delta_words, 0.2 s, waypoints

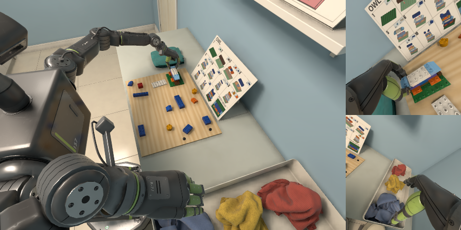R -21 406 86, 0 100 0, 99 0 16, 96, tips 15 -12 123, 21 106 124, 4 106 125, -13 107 122, -28 104 102. L -20 739 950, 0 100 -4, -97 -1 -26, 26, tips 15 -25 124, 24 -65 125, 7 -66 125, -10 -43 56, -22 -42 51. Base. Camera 820, -2 80 60, 100 3 0

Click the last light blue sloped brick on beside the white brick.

R right 0 L down 2 near 1 tipaway 1 close 15t504468488i497517494m498514494r500500500l500500500 B500500500
